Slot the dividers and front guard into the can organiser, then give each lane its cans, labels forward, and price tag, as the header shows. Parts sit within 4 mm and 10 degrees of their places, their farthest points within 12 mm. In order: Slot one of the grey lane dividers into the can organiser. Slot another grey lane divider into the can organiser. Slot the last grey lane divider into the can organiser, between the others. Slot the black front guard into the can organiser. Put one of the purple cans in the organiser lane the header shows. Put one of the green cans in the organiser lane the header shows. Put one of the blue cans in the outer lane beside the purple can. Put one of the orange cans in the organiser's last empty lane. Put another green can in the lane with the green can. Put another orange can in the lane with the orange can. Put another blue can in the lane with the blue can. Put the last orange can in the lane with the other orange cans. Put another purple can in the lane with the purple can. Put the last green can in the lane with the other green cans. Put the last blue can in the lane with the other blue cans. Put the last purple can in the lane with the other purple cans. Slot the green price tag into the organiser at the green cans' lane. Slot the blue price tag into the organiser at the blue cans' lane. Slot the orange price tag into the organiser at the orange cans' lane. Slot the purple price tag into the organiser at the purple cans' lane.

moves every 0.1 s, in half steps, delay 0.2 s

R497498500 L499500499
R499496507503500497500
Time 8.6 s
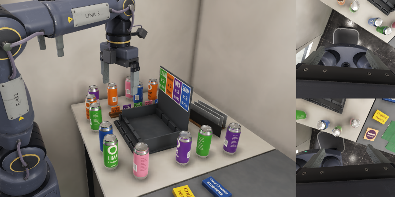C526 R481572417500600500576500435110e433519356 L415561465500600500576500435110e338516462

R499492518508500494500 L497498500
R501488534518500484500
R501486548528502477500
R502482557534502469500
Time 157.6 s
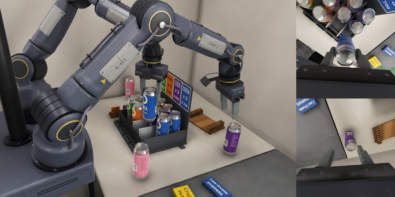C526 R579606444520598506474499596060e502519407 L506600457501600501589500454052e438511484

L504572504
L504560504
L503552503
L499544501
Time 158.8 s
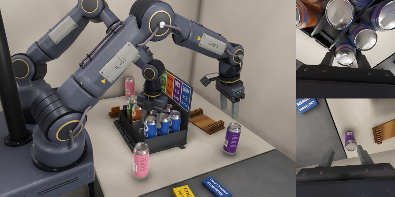C526 R579606444520598506474499596060e502519407 L508630458501600501589500454052e451522482

hold
hold
hold
hold
hold
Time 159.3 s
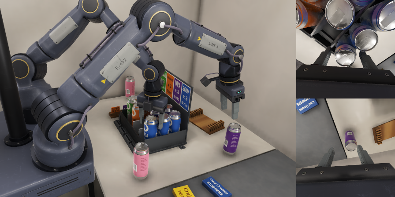C526 R579606444520598506474499596064e502519407 L508630458500600500589500454073e451522482

L497496500
R499500501499508501500 L497484500
R501502501499520501500 L497468500
R504506504499534504500 L499446501500502500500
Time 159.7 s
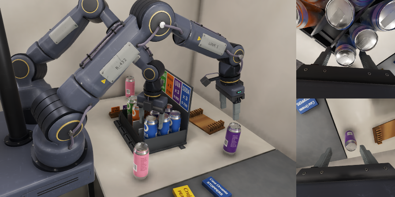C526 R579606444520598506474499597073e502519407 L508630458500600501589500454073e451522482

R504508504499548507500 L496432507500508500500
R506508505500558508500 L490432531500520500500
R504508504502562507500 L483444561501534499500
R503508506502566507500 L480458585501550499500e458486568
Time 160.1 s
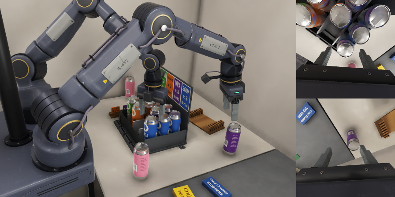C526 R581607445517599500501500600073e504522411 L508619459501600501587500451073e447518483

R503506506502566507500 L477472594501558499500
R503506506503566508500 L476480598501564499500
R502508504504564507500 L477484591503564497500
R503506503504564507500 L478490584503566497500
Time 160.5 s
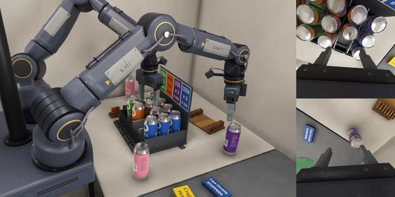C526 R582609446510599495546500589073e506528417 L504611477502600501564499423073e438514495

R503506506506566505500 L480494583503566497500
R503506506507566504500 L480498580501566499500
R503506506507566504500 L481500578500566497500
R503506506507566504500 L482506577500566497500
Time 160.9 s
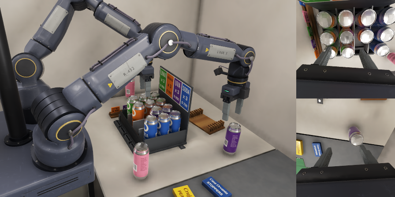C526 R583611447503600496581500559073e510535420 L500610494505600501523500403073e430514506

R504506507509564503500e507522507 L482510577500566497500
R503506506510564501500 L481514576500566497500
R504504507510566501500 L481520578500566497500
R504504507508564500500 L482530574500566497500
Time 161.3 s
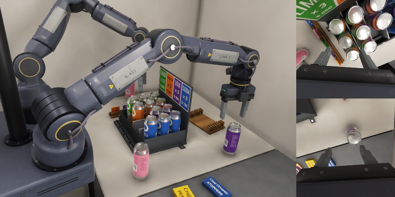C526 R584612449500600501599500516073e512539421 L497611510506600498477499403073e424517516

R507506504508564497500 L482542571500566497500e486550556
R507506504508566497500 L484560567498566496500e492560555
R507504507510566495500 L485576557497564497500e500566550
R507506507508564494500 L490584537499556499500e511566541
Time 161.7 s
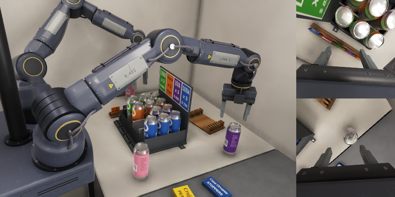C526 R586614450503600507595499470073e512539421 L494618526506600494435499424073e419525527

R509506505508566494500 L492584523500546497500
R510508504507566496500 L496566510500532497500
R510508504505564494500 L497542503500520500500
R511508505505562491500 L499522499
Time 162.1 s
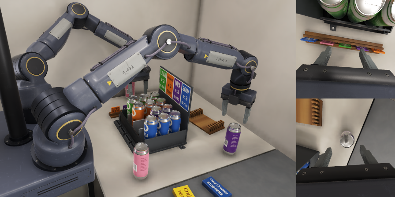C526 R588615452510599510572500430073e509537423 L492636533505599490412500452073e420538536

R511508505504556493500
R507506504503542494500
R506504500501528496500 L499498499
R503500500
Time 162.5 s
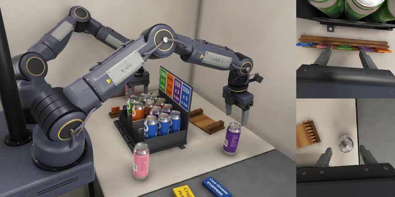C526 R591617453518598507537499407073e507538427 L492640533504599490409499458073e422542537

hold
hold
R497500497500500500500
hold
hold
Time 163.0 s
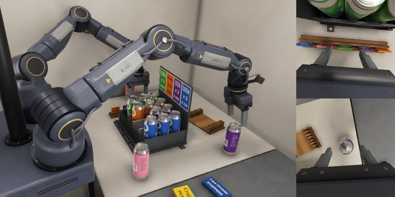C526 R591618453520598505529499404073e507539428 L492640533504599490409499458073e422542537

hold
L500498497
hold
hold
hold
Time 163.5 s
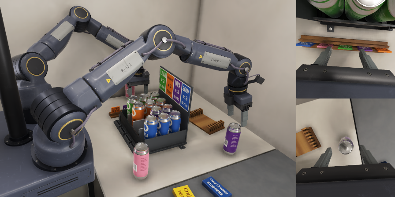C526 R591618453520598505529499404073e507539428 L492640533504599490409499458073e422542537

R497512497
R497528497e505518510
R499550499503502500500e509528511
R499562499
R498556496
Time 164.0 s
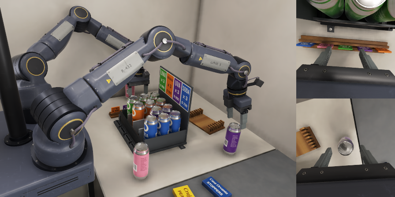C526 R591622453520598505529499404073e507540429 L492640533504599490409499458073e422542537

R499538499
R499518499
hold
hold
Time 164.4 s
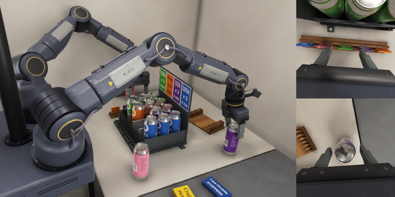C526 R591632453520598506528500404073e509545430 L492640533504599490409499458073e422542537

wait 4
R497496500
hold
R499498499
hold
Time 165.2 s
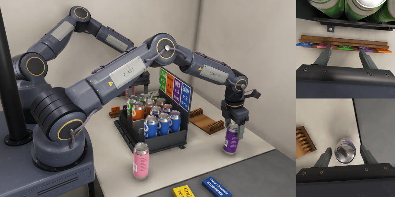C526 R591632453520598506528500404073e509545430 L492640533504599490409499458073e422542537

R499500499500500500474
hold
hold
hold
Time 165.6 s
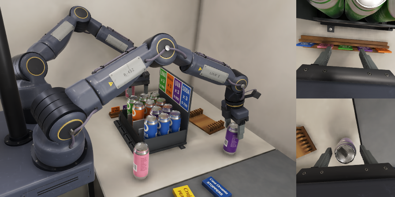C526 R591632453520598506528500404073e509545430 L492640533504599490409499458073e422542537

hold
hold
R499494499
R499482499500498500494
R497464497500494500500
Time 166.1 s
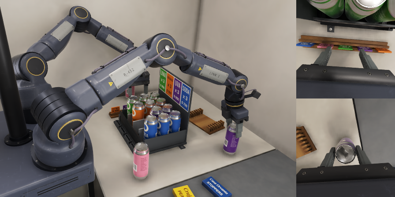C526 R591632453520598506528500404052e509545430 L492640533504599490409499458073e422542537

R490436499500480500500
R480412498500466500500
R463400495500452500500
R446406493500444500500
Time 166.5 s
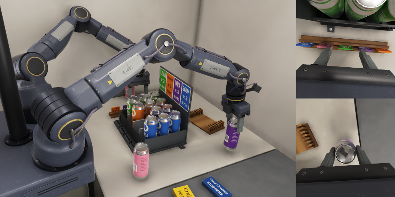C526 R590624453519598508537500407052e508542429 L492640533504599490409499458073e422542537

R429420491500438500500
R418434488500434500500e454424459
R415452486500434500500e456436459
R413460487500432500500
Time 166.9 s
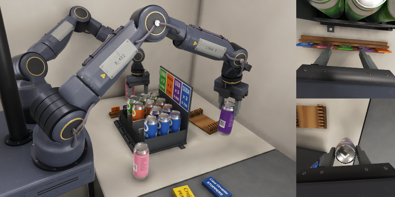C526 R579606452515598515571500429052e501525421 L492640533504599490409499458073e422542537

R413468487500432500500
R412472491499432501500
R412476494499434501500
R412476500499432501500
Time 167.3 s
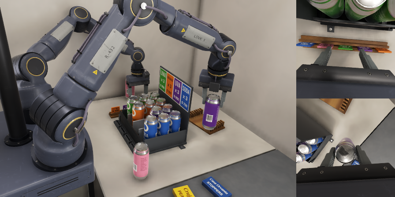C526 R562599450507598520595500470052e492512411 L492640533504599490409499458073e422542537

R417474504501434501500
R415472511501432501500
R416474514500434500500
R416474519500434500500
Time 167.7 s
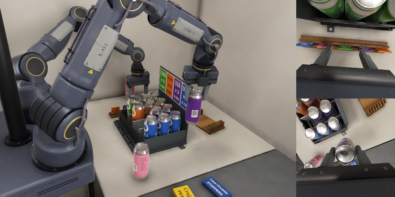C526 R544594450496598520599500517052e486505402 L492640533504599490409499458073e422542537

R416472525500434500500e480488495
R415472532500432500500
R413472539500432500500
R415472544501436501500
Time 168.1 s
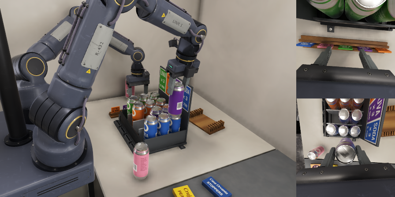C526 R527589455488598516580500561052e481501398 L492640533504599490409499458073e422542537

R412474549501438501500
R408480551500440500500
R416496545500450500500
R437514534500464500500
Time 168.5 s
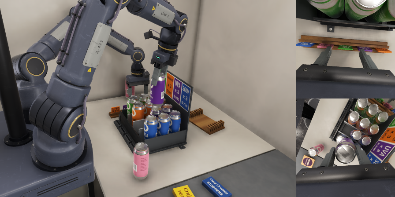C526 R509584465481598509544500590052e477500399 L492640533504599490409499458073e422542537

R464528518500478503500
R486530506501490501500
R499518499
hold
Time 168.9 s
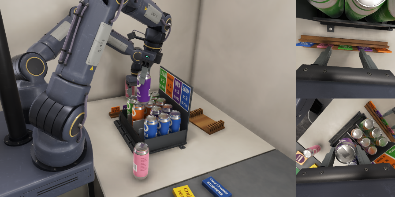C526 R498588471479598504522501598052e476501404 L492640533504599490409499458073e422542537

R498498496500500500500
hold
R499498499
hold
L499498499500500500477
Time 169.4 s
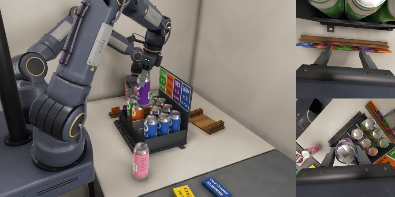C526 R498590471479598504521500598052e477501405 L492640533504599490409499458073e422542537

hold
hold
hold
hold
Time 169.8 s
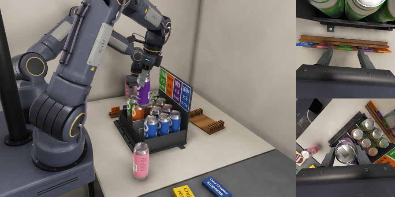C526 R498590471479598504521500598052e477501405 L492640533504599490409499458058e422542537

hold
R500504497 L499504499
R500516497e499504513 L497512497501500499500
R500538497 L497526497
R500560500 L497538497
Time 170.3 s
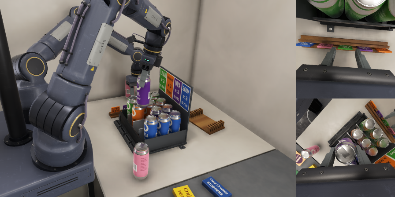C526 R498591471479598504521500598052e477501405 L492640533504599490409499458050e422542537

R500580500 L500540500
R501590499 L499534499
R504588498 L499520499
R507578501
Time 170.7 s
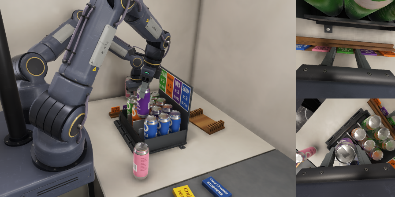C526 R499605472479598504521500598052e479504410 L492648533504599491409500458050e424546538

R507568501 L500500497
R506556500e517526535
R503546500
R501538499
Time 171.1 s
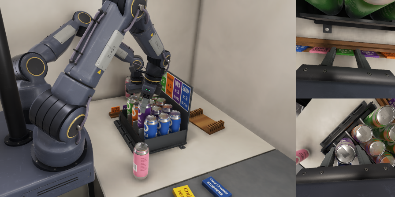C526 R500621472479598504521500598052e485510417 L492650533504599491409500458050e424547538

R500530497
R500520497
R499510499
R499504499
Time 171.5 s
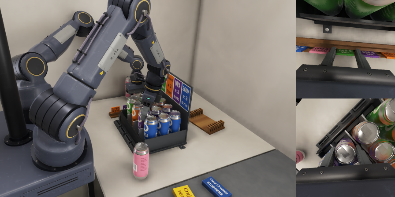C526 R501629472479598504521500598052e487514422 L492650533504599491409500458050e424547538

hold
hold
R499500499500500500510 L499498499499500499460
R499500499500500500503 L499498499499500499460
L499498499500500500460
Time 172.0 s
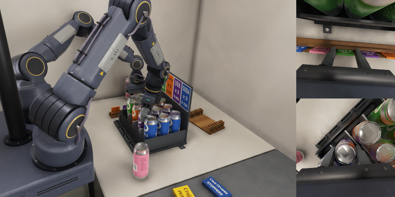C526 R501630472479598504521500598052e488515423 L492650533504599491409500458050e424547538

L500498497500500500460
L500498497500500500490
L499498499500500500490
L499498499500500500490
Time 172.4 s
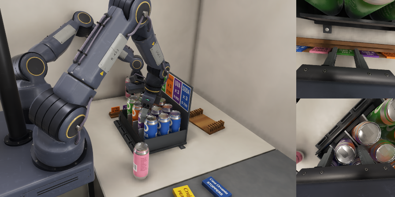C526 R500630473479598504521500598062e488515423 L492650533505599490409500458043e424547538

hold
R500490497 L499490499
R500476497 L499474499
R500456497 L496450496501492499500
R498440496 L491430492501478501500
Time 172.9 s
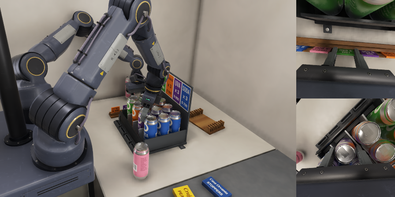C526 R501629472479598504521500598055e488515422 L492649533505599490409500458043e424547538

R509434484500500497500 L480418484501460501500
R529444464498500496500 L465422473499446501500
R551456440498500493500 L451436465500438500500
R566466422497500489500 L442452459500434500500e452430466
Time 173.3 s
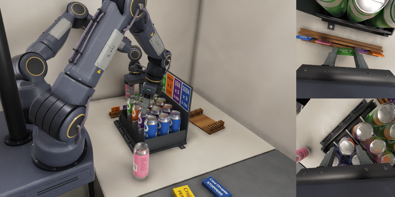C526 R502618471481598504521500598055e485510417 L489635531506599492419500441043e420537535

R574470413498500484500 L441464452500432500500
R577472410497500483500e489480451 L440474449499430501500
R574472416497500483500 L450484442499430501500
R570474420497500483500 L457492435499430501500
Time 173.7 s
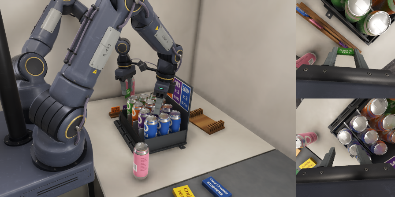C526 R516611455489599503521500598055e484505406 L478626523510599496455501411043e410522528

R559478432497500486500 L471502426500430500500
R541484451 L485514420500430500500
R525490471498500496500 L495528415499432499500
R510496487 L500540415497438500500
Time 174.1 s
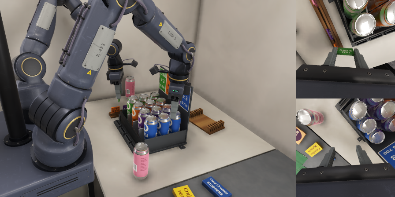C526 R529606440499600501521500598055e482502397 L470625509511599501503500400043e408512518

L502542433500454500500
L502540463500472500500
L500530486
hold
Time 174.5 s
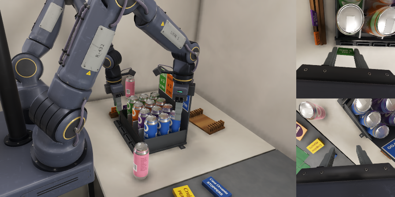C526 R531605437500600500521500598055e482502395 L471633495510599504540500408043e421510507

hold
hold
L499498499500498500500
hold
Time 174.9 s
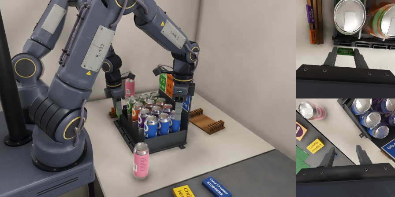C526 R531605438500600500521500598055e482502395 L470636494510599504542500409043e426511505

hold
L497512500
L499526501
L499538501
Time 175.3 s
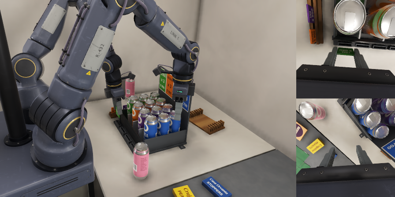C526 R531605438500600500521500598055e482502395 L471636494510599504543500410043e426511505

L499542499
L499540499
L499532499e532520495
L499530499e530520495
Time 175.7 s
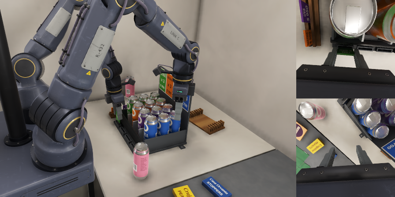C526 R531605438500600500521500598055e482502395 L471644494510599504543500410043e432515504

L499526499e525516494
L499514499e514510497
L499500499e500502503
Le499502504
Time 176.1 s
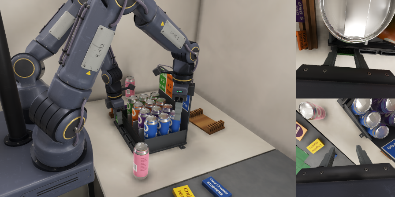C526 R531605438500600500521500598055e482502395 L471649494510599504543500410043e438518503

hold
hold
L499498499500500500510
L499498499500500500507
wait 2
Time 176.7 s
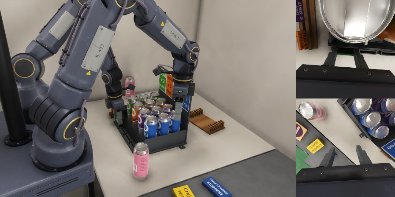C526 R531605438500600500521500598055e482502395 L471649494510599504543500410043e438518503

hold
hold
L497492500
L497478500
L497454500500504500500
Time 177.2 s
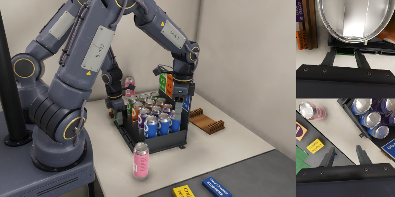C526 R531605438500600500521500598055e482502395 L471649494510599504543500410050e438518503

L499432499500512500500
L500412503500522500500
L502398510500532500500
L505400521500540500500
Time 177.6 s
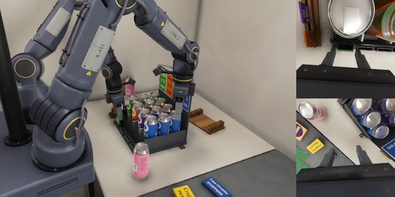C526 R531605438500600500521500598055e482502395 L471641494510599504540500408050e430514506

L508410532500544500500
L513432542500544500500
L517456555500542500500
L520482569500548500500
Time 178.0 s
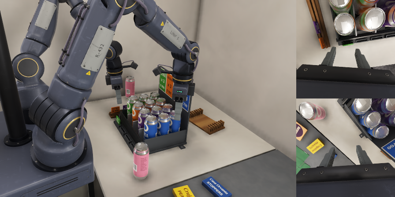C526 R531605438500600500521500598055e482502395 L472621498511599502515500401050e411508510

L525506581500554500500
L532524585500558500500
L544534585501562501500
L555540579503564500500e542576564
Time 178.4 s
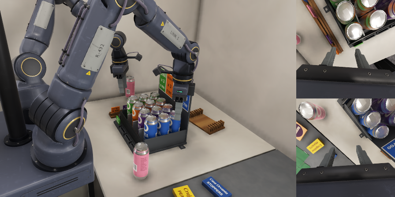C526 R531605438500600500521500598055e482502395 L476616511510599498481500402050e407511517

L564540572501564499500
L571540564501560499500
L577540559501556499500
L582540553501552499500
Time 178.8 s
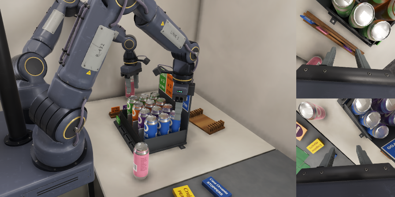C526 R531605438500600500521500598055e482502395 L487624528508599494441499419050e415526530

L586538548501548499500
L586534543501538499500
L583532537501526499500
L570528528501514499500
